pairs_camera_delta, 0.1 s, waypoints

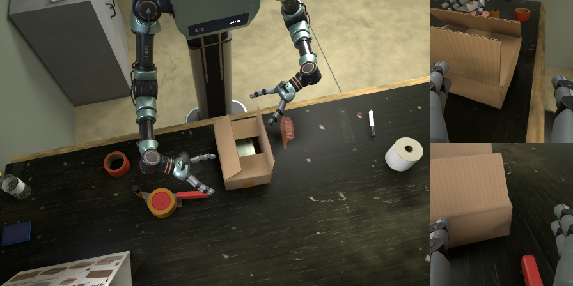R -17 118 1292, 94 21 28, -5 86 -50, 126, tips 0 -75 146, 12 74 147, -12 74 147. L 196 -142 1387, -79 58 19, -45 -77 46, 126, tips 0 75 145, 12 -74 147, -12 -74 146. Base. Camera 1318, -5 -47 -88

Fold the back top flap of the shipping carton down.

R: position x=+3 y=-78 z=+5 rotation rx=-2.0 ry=-5.1 rz=-9.3 thumb thumb_x=+0 thumb_y=+1 thumb_z=+0 index index_x=+0 index_y=+0 index_z=+0 middle middle_x=+0 middle_y=+0 middle_z=+0 | L: position x=+21 y=+35 z=-33 rotation rx=+0.1 ry=+6.0 rz=+6.6 thumb thumb_x=+0 thumb_y=+0 thumb_z=+0 index index_x=+0 index_y=+1 index_z=+0 middle middle_x=+0 middle_y=+1 middle_z=+1 | base forward=+0 left=+0 turn_left=+0.0
